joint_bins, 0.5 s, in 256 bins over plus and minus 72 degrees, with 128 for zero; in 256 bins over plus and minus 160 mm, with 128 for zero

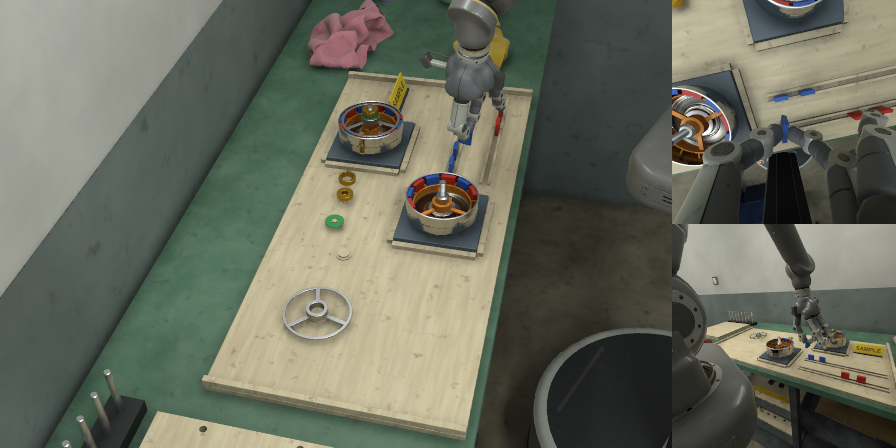R joints -39 20 -22 121 -6 44 85, 496 137 134, 6 -5 -100, 13 -99 6, 2, tips 0 -12 175, 30 104 173, 0 13 177, -30 102 174. Torso joints 807. Camera -224 1376 1174, 49 -56 -67, -78 -62 -6

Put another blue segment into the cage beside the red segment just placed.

138 119 155 139 128 116 51 0 128 128 128 128 128 128 128 128 128 128 128 128 128
